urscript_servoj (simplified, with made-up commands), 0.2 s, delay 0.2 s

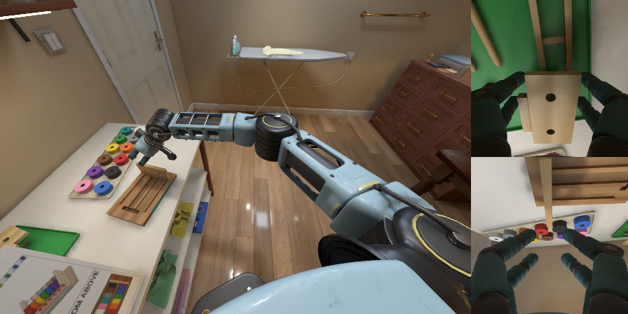R joints 85 6 -91 62 -101 45 101, 635 114 936, 44 50 -75, -75 67 1, 32, tips 18 -24 131, 19 24 131, -19 24 131, -19 -24 131. L joints 80 71 -92 58 -87 77 34, 474 588 848, 2 1 -100, 68 73 3, 64, tips 19 44 131, 19 -36 131, -19 -49 131, -19 44 131. Torso joints 663. Base. Camera 126 -30 1363, 61 -28 -74, -41 -91 0
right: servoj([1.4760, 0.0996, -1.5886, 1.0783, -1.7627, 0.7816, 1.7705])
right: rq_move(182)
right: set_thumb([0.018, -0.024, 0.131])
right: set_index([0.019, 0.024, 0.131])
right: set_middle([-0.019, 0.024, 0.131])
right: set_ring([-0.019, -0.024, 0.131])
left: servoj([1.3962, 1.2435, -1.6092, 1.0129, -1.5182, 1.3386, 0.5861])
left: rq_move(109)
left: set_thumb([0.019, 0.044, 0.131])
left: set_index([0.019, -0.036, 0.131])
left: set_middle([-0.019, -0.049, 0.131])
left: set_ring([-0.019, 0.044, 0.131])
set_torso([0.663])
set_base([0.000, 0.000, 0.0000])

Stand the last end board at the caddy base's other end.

right: servoj([1.4736, 0.1465, -1.5699, 1.1726, -1.7604, 0.7799, 1.8739])
right: set_thumb([0.018, -0.025, 0.130])
right: set_index([0.019, 0.024, 0.130])
left: servoj([1.4564, 1.2962, -1.6276, 1.4664, -1.6263, 1.2113, 0.3590])
left: rq_move(137)
left: set_thumb([0.019, 0.039, 0.131])
left: set_index([0.019, -0.035, 0.131])
left: set_middle([-0.019, -0.033, 0.131])
left: set_ring([-0.019, 0.037, 0.131])
